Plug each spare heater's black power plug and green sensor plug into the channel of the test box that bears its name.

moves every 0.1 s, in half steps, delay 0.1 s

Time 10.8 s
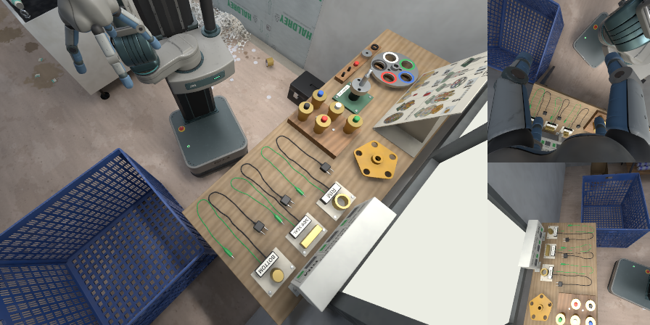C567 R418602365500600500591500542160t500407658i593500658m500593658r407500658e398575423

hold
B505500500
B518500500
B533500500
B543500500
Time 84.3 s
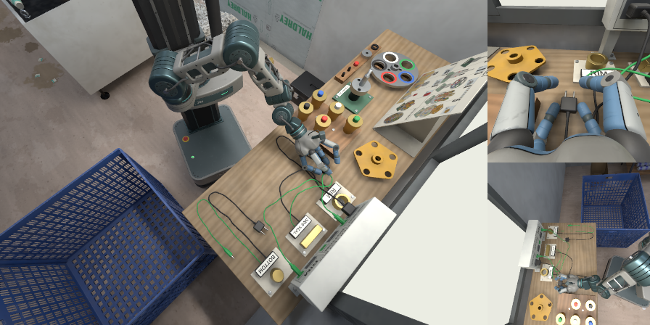C567 R572701331566547442428562469055t500462657i538500657m500536657r463500657e492613383

R498504500t500501502i500500502e477522509
R498504500t500499502i501500502m500494499r506500499e484516504
R498502500t500515494i477500490m500473489r528500489e494504501
R500496500t500526487i461500478m500458477r543500477e496498500
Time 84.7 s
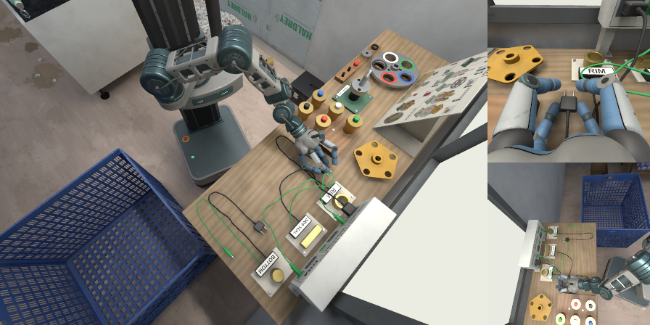C567 R571701332564547439427562471048t500468657i530500657m500535657r464500657e488617385

R500482500t500521489i469500482m500461479r540500479
R500472500t500487506i520500509m500500501r502500501
R500468500m500500501r503500501
R500466500
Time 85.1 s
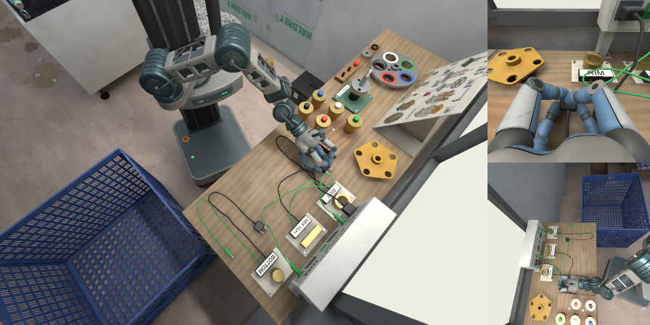C567 R571699332564547439427562471028t500485650i505500645m500532657r466500657e487615385

R500470498i513500504r506500499
R500478500m500496499
R500488500t500499500m500495499r507500498
R500494500
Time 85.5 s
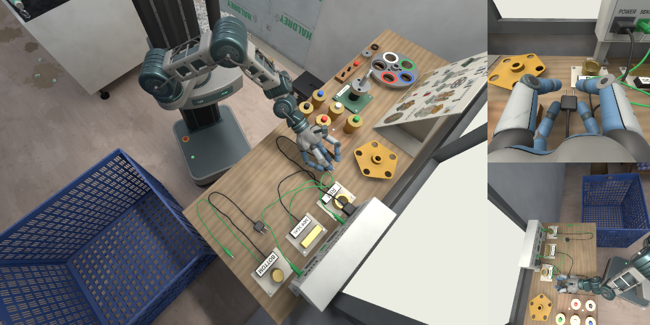C567 R571693332564547439427562472047t500469657i531500657m500535659r465500659e485611385

Rm500494498r508500497
Rm500493498r508500497
Rm500492497r508500497
Rr508500497
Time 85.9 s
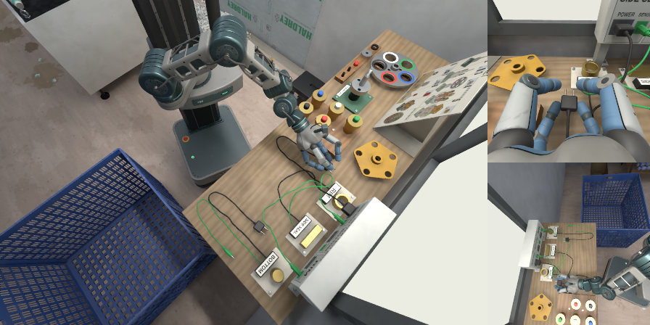C567 R571692332564547439427562471047t500469657i532500657m500535659r466500658e484610385

Rm500491497r509500497
Rm500491497
R500486500t500502499i497500499m500492497r507500497
R498462500t500509497i486500495m500482494r517500494
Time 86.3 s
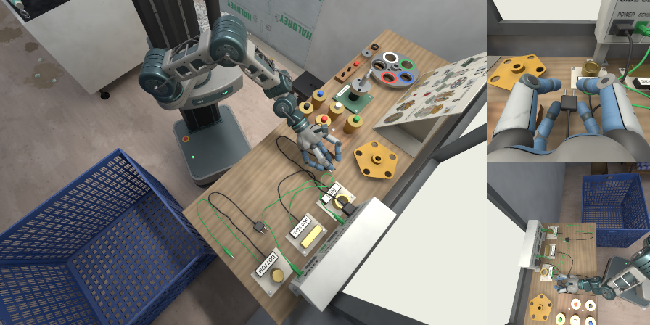C567 R571692332564547439427562471047t500469657i532500657m500535658r466500658e484610385

R498434498t500517493i475500488m500471487r528500487
R496410497t500521490i469500483m500462480r537500481
R493398489t500512494i481500490m500466483r534500483
R485398478500498500500t500486507i520500510m500496500r504500500
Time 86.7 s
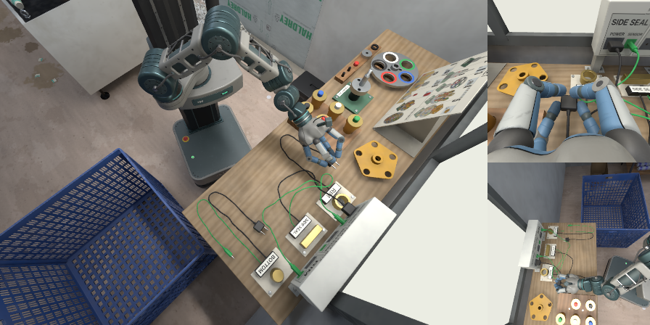C567 R571679331564547439427563471029t500485651i510500648m500533658r468500657e479602385

R473414459i524500512m500495500
R460436437m500494499r505500500
R450462420m500492498r507500499
R444486410m500491497r509500498
